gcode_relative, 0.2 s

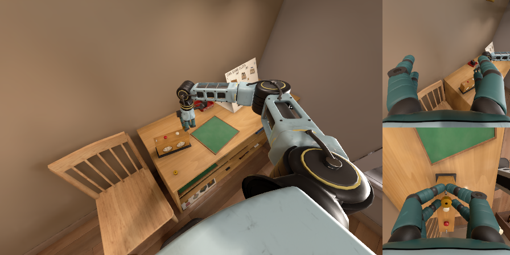R 522 -286 152, 0 0 -100, -99 17 0, 0, tips 18 -9 128, 19 6 127, -19 17 131, -19 -17 131. L 436 197 561, 79 -60 -14, -61 -79 -1, 112, tips 19 66 131, 19 -66 131, -19 -66 131, -19 66 131. Base. Head -33 48. Camera 119 -43 674, 55 -37 -75, -55 -83 0

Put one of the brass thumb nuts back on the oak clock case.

T1 G91 G1 X-0.3 Y-2.4 Z-4.1
